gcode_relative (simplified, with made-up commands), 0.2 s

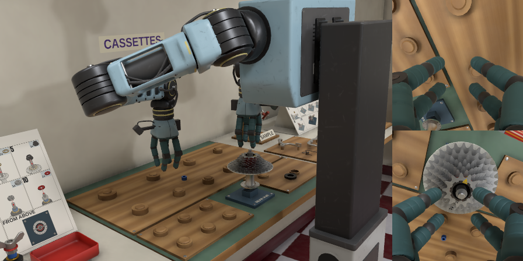R 240 -63 176, 0 0 -100, -35 94 0, 35, tips 18 -26 131, 19 25 131, -19 25 131, -19 -25 131. L 387 141 134, 0 0 -100, 94 -33 0, 29, tips 19 23 131, 19 -23 131, -19 -23 131, -19 23 131. Base. Camera -427 887 530, 66 -71 -27, -74 -67 -4

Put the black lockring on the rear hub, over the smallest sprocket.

T1 G91 G1 X16.7 Y-16.9 Z0.7 A0.1 B0.0 C7.2 S31.0
T2 G91 G1 X18.0 Y-36.5 Z-12.8 A0.0 B0.0 C0.0 S29.2
